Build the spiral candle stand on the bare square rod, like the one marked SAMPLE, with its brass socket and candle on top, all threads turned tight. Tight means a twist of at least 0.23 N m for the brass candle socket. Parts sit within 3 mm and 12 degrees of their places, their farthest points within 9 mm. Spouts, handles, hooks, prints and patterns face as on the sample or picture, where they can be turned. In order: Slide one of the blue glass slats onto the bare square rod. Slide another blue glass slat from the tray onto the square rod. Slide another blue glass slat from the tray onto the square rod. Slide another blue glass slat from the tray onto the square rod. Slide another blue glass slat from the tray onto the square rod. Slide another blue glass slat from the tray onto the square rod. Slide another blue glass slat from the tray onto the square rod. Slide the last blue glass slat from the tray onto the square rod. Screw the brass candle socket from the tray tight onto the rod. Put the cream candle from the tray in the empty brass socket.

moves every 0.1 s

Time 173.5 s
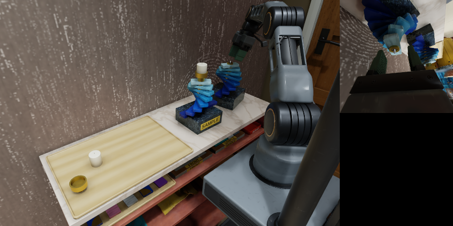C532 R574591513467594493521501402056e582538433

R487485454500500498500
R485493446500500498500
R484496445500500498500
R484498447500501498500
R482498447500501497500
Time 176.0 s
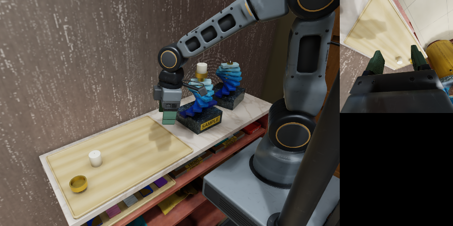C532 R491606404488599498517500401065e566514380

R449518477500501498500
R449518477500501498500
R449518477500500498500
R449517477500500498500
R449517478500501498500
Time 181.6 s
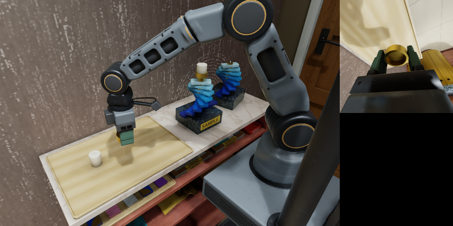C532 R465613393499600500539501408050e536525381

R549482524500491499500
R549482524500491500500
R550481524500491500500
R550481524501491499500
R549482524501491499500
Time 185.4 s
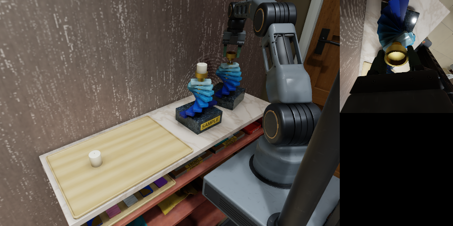C532 R570591516499600500597501477050e574536431

R500502499499500499500
R500504499
R500505499500500499500
R500505499
R500504499
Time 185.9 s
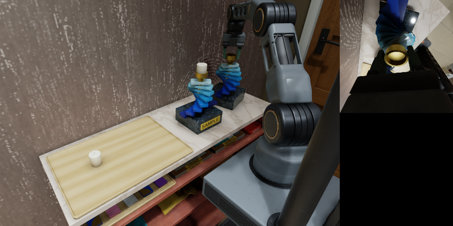C532 R570593515501600500597499477050e574536432

R500504500
R500503500
R500503500
R500503500
hold
R500500500
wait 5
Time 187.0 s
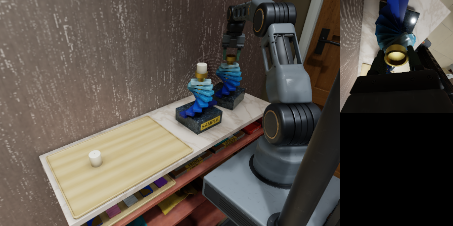C532 R570594515501600500597499477050e574536432

R500500500500512500500
R500500500500525500500
R500500500500539500500
R500500500500550500500
R500501500500555500500
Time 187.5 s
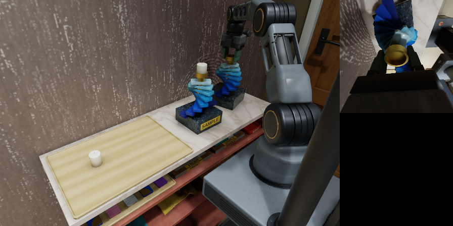C532 R570594515501600500565500424050e574536432

R500501500500556500500
R500501500500556500500
R500500500500557500500
R500500500500556500500
R500501500500556500500
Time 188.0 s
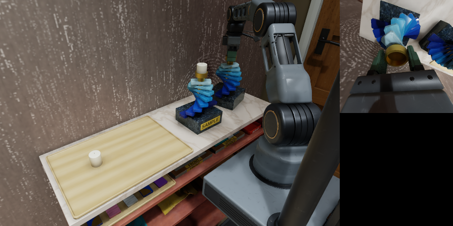C532 R570594515501600500470500405050e574536431

R500501500500556500500
R500501500500557500500
R500501500500557500500
R500500501500557500500
R500500501500556500500
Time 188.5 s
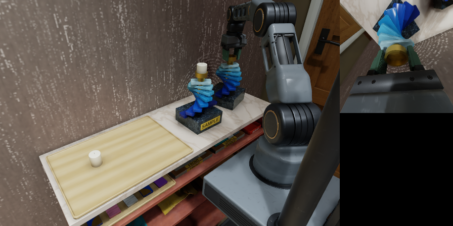C532 R570594515501600500403501476050e573536432

R500500501500556500500
R500501501500556500500
R500501501500557500500
R500500501500557500500
R500500500500556500500
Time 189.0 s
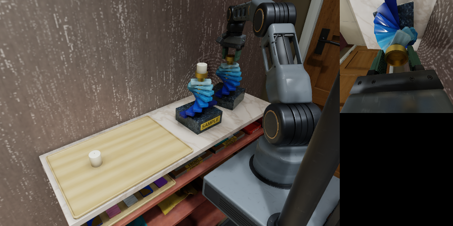C532 R570595515501600500428500570050e573536432

R500500500500556500500
R500500500500557500500
R500500500500557500500
R500500500500556500500
R501500500500556500500
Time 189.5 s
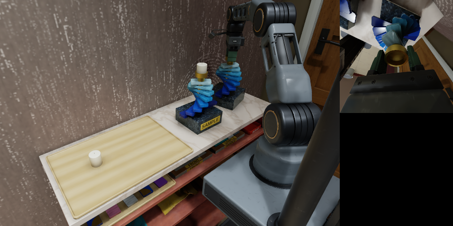C532 R570595515501600500522500598050e573536432

R500500500500556500500
R500500500500557500500
R500500500500555500500
R500500500500545500500
R500500500500532500500
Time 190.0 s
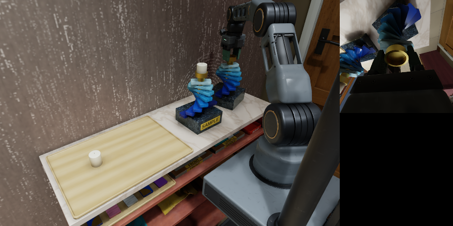C532 R570595515501600500590499543050e573536432

R500500500500518500500
hold
hold
hold
R500501500500502500510
R500501500500502500508
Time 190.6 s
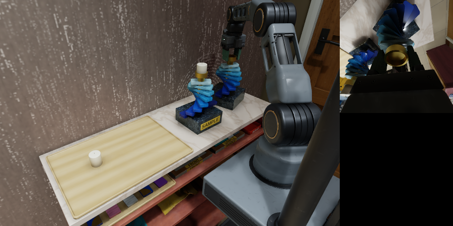C532 R570595515501600500595499532050e573536432

R500501500500490500500
R500501500500474500500
R500500500500459500500
R500499500500449500500
R500500500500445500500
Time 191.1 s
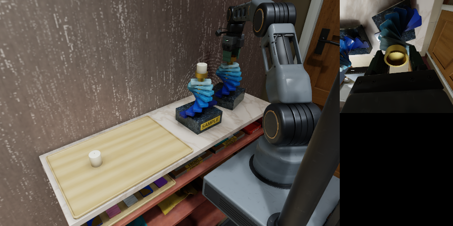C532 R570595515501600500566500575058e573536432

R500500500500444500500
R500500500500444500500
R500500500500444500500
R500500500500444500500
R500500500500444500500
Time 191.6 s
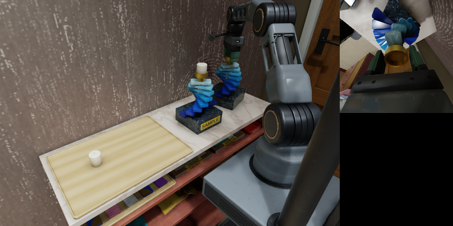C532 R570595515501600500471500596058e573536432

R500499500500444500500
R500500500500444500500
R500500500500444500500
R500500500499444500500
R500500500499444500500
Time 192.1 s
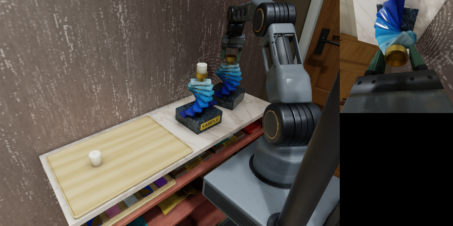C532 R570595515501600500404501527058e573536432

R500500500500444500500
R500500500500444500500
R500500500500444500500
R500500500500444500500
R500500500500444500500
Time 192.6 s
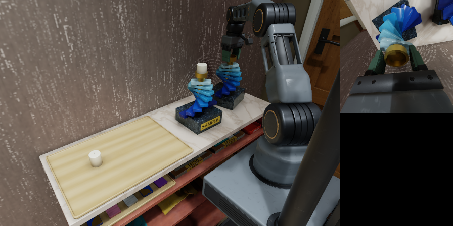C532 R570595515501600500426501433058e573536432

R500500500500443500500
R500500500500443500500
R500500500500444500500
R500500500500445500500
R500500500500444500500
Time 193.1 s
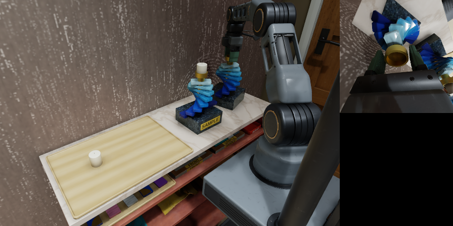C532 R570595515501600500519500402058e573536432

R500500500500444500500
R500500500500444500500
R500500500500446500500
R500500500500456500500
R500500500500467500460
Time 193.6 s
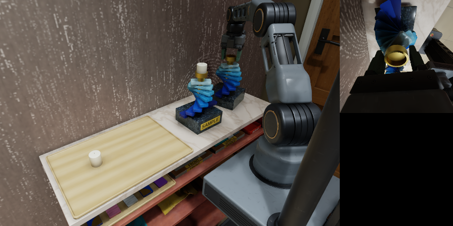C532 R570595515501600500591499458058e573536432

R500500500500480500460
R500500500500490500460
hold
R500499500500499500460
R500499500500500500490
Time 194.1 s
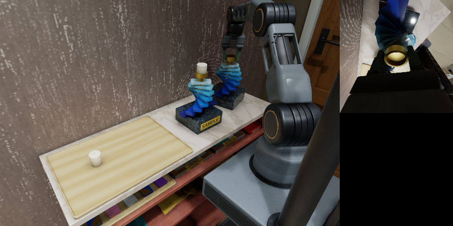C532 R570595515501600500597499477050e573536432

R500499500500500500490
R500499500500500500490
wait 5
R500499500500512500500
R500499500500525500500
R500500500500539500500
R500500500500549500500
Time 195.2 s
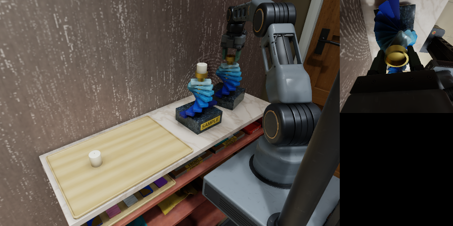C532 R570595515501600500579499439050e573536432

R500500500500555500500
R500500500500556500500
R500500500500556500500
R500500500500557500500
R500500500500556500500
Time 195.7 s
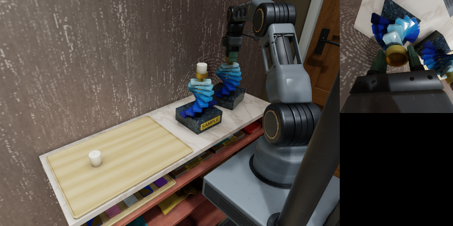C532 R570595515501600500490500400050e574536432

R500500500500557500500
R500500500500556500500
R500500500500557500500
R500500501500557500500
R500500501500556500500
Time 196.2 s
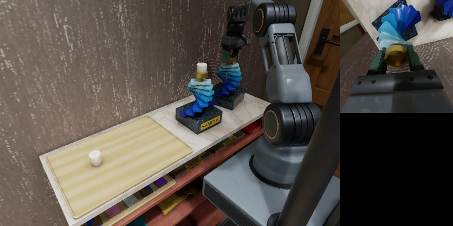C532 R570595515500600500410500456050e574536432

R500500501500556500500
R500500501500556500500
R500500501500556500500
R500500501500556500500
R500500501500556500500
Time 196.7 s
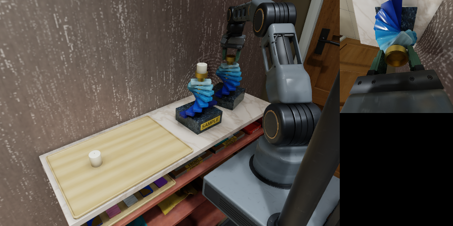C532 R570595515500600500415500553050e574536432

R500500501500557500500
R500500501500557500500
R501500500499557500500
R501500500499556500500
R501499500499557500500
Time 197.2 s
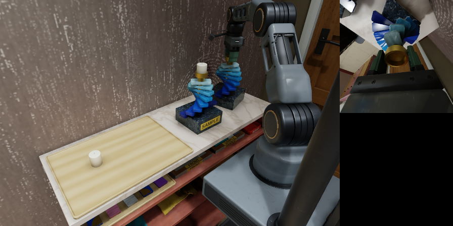C532 R570595515500600500501500600050e574536432

R500499500499556500500
R500500500499556500500
R500500500499556500500
R500500500499555500500
R500500500499545500500
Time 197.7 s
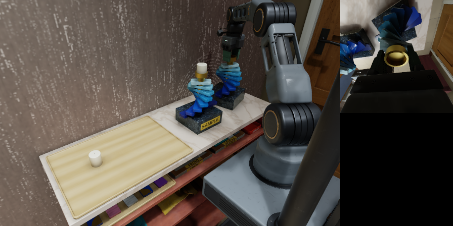C532 R570595515501600500584499554050e573536432

R500499500499533500500
R500499500500518500500
R500499500500507500500
hold
hold
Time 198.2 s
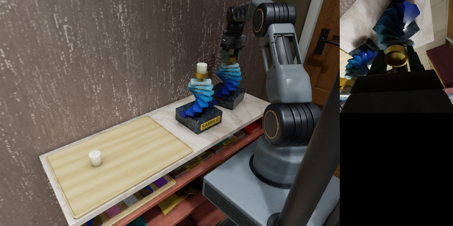C532 R570595515501600500594499533050e573536432

R500499500500502500510
R500499500500501500507
R500499500500489500500
R500499500500474500500
R500499500500459500500
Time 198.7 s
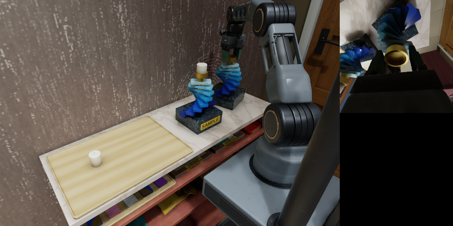C532 R570595515501600500584499554057e573536432

R500501500500450500500
R500501500500445500500
R500500500499444500500
R500500500499444500500
R500500500500444500500
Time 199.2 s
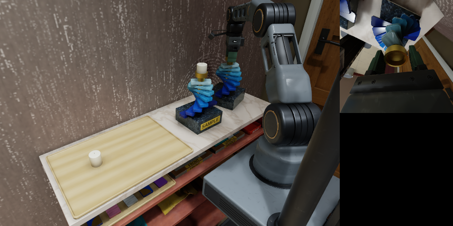C532 R570595516501600500501500600057e573537432

R500500500500444501500
R500500500500444501500
R501501500500444500500
R500500500500444500500
R500499500500444500500
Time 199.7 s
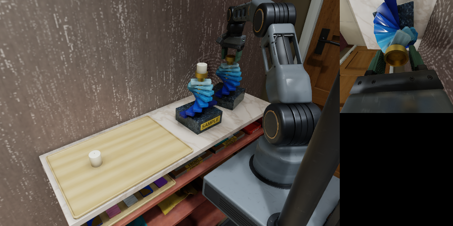C532 R570595515500600500416500554057e574537432

R500500500500444500500
R500500499500444500500
R500500500500444500500
R500500500500444500500
R500500500500444500500
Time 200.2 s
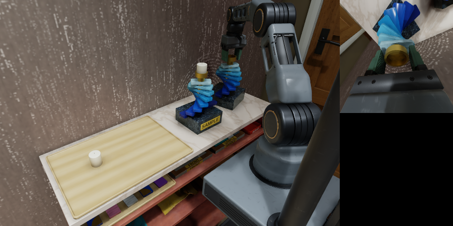C532 R570595515501600500410501457057e574536432

R500500500500444500500
R500500500500444500500
R500500500500444500500
R500500500500444500500
R500500500500444500500
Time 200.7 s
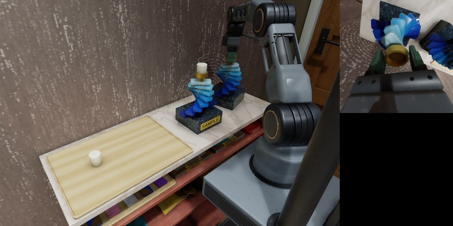C532 R570595515501600500488500401057e574536432

R500500500500444500500
R500500500500444500500
R500500500500444500500
R500500500500444500500
R500500500500446500500
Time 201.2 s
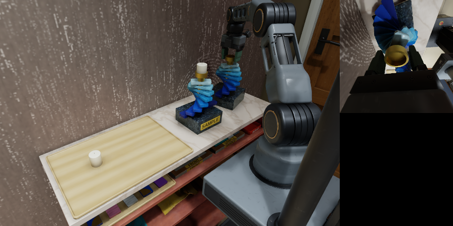C532 R570595515501600500578499438057e573537432

R500499500500455500500
R500500500500467500460
R500500500500481500460
R500500500500491500460
R500500500500497500460
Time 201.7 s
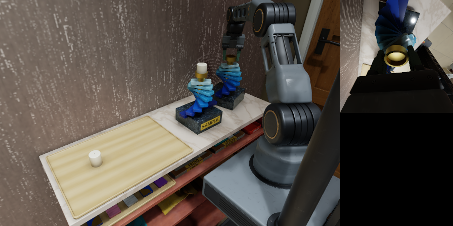C532 R570595515501600500597499476050e573536432

R500500500500499500490
R500500500500500500490
R500500500500500500490
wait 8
R500501499500511500500
R500501499500525500500
R500501499500539500500
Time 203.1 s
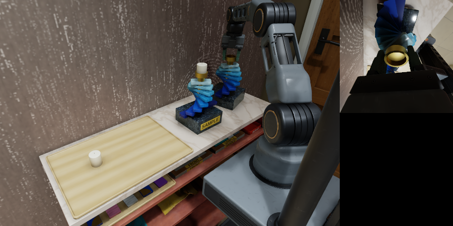C532 R570595515501600500592499461050e573536432

R500501500500550500500
R500501500500556500500
R500501500500556500500
R500501500500556500500
R500501500500556500500
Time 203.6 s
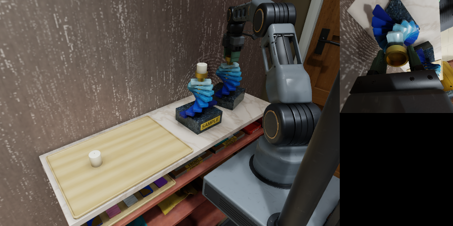C532 R570595515501600500521500402050e574537432

R500501500500557500500
R500501500500556500500
R500501500500556500500
R500501500500557500500
R500501500500557500500
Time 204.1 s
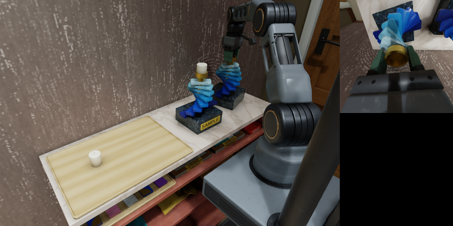C532 R570595515500600500427500431050e574536432

R500501500500556500500
R500501500500556500500
R500501501500556500500
R500501501500556500500
R500501501499557500500
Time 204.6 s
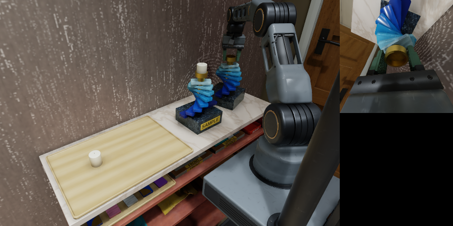C532 R570595515500600500403500525050e574536432

R500501500499557500500
R500501500500556500500
R500501500500556499500
R500501500500556499500
R501501500500556500500
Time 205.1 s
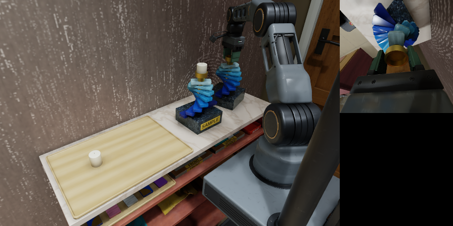C532 R570595515500600500471500596050e573536432

R501501500499556500500
R501501500499557500500
R501501500499556500500
R500501500499556500500
R500501500499555500500
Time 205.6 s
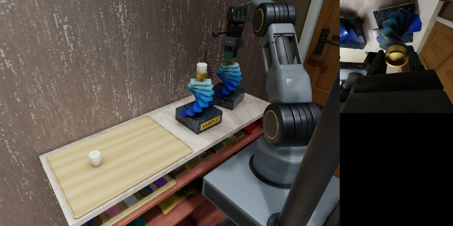C532 R570595515501600500566499575050e573536432

R500501500499545500500
R500501499499533500500
R500501499499518500500
hold
R500501499500501500500
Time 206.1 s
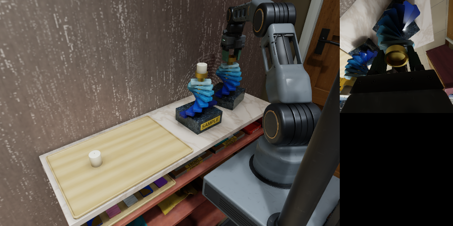C532 R570595515501600500594499533050e573536432

hold
hold
R500500500500500500500
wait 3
R500500500500501500510
R500500499500500500507
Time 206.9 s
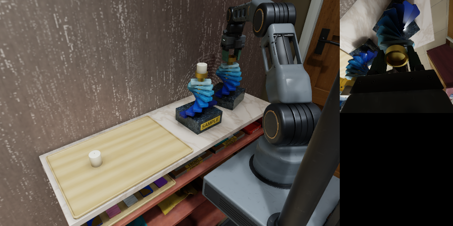C532 R570595515501600500595499532050e573536432

R500501499500489500500
R500501499500475500500
R500501499500459500500
R500499500500449500500
R500499501500445500500
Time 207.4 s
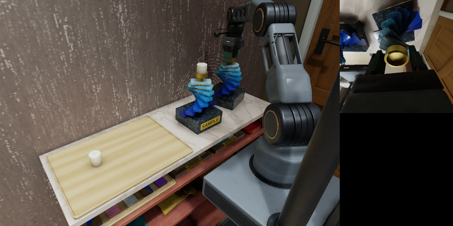C532 R570595515501600500558499581057e573536431

R500500501500444500500
R500500500500444500500
R500500500500444500500
R500500500500444500500
R500500500499444500500
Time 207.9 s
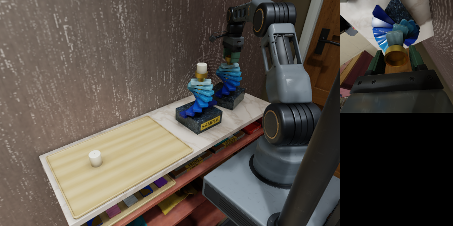C532 R570596515501600500462500592057e573536432

R500500500499444500500
R500500500500444500500
R500500500500444500500
R500500500500444500500
R500500500500444500500
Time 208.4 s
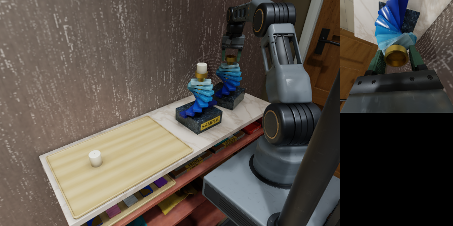C532 R570596515501600500401501516057e573536432

R500500500500444500500
R500499500500444500500
R500500500500444500500
R500500500499444500500
R500500500499444500500
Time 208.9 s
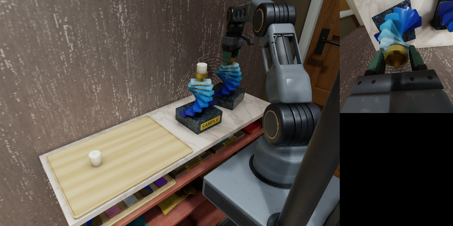C532 R570595515501600500434500425057e573536432

R500500500500444500500
R500500500500444501500
R500500500500444500500
R500500500500444500500
R500500499500444500500
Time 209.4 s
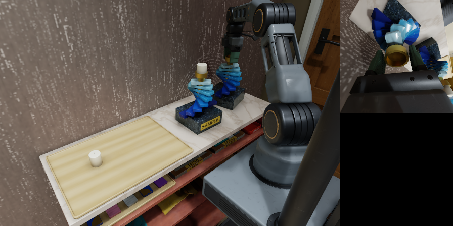C532 R570595515501600500529499404057e573537432

R500500500500444500500
R500500500500444500500
R500500500500446500500
R500500500500455501500
R500500500500467501460
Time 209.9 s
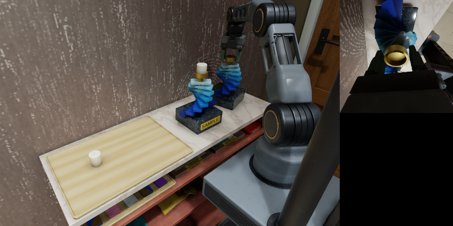C532 R570595515500600500593500464057e573536432

R500500500500480500460
R500500500500490500460
hold
hold
R500500500500500500490
R500500500500500500490
R500500500500500500490
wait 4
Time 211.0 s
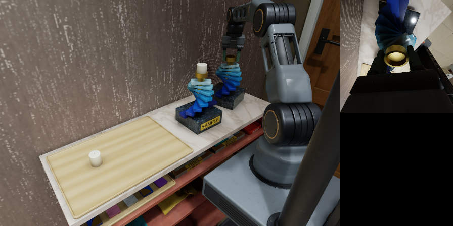C532 R570596515500600500597500477050e574537432

R500500500500511500500
R500500500500525500500
R500500500500539500500
R500500500500550499500
R500500500500555499500
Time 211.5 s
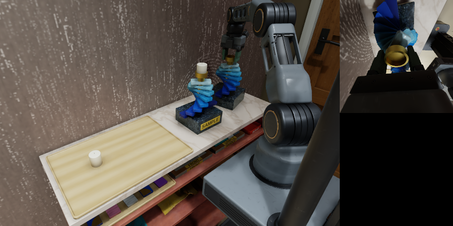C532 R570596515500600500573500432050e574536432

R500500500500557499500
R500500500500557499500
R500500500500554499500
R500500500500541500500
R500500500500498500500
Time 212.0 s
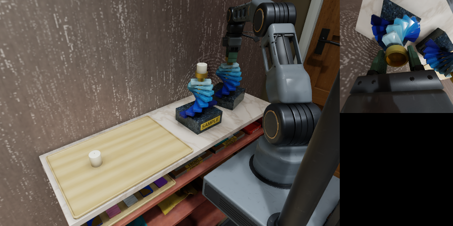C532 R570596515501600500490500401050e573536432

hold
hold
hold
hold
R500500500500502500500
R500500500500505500500
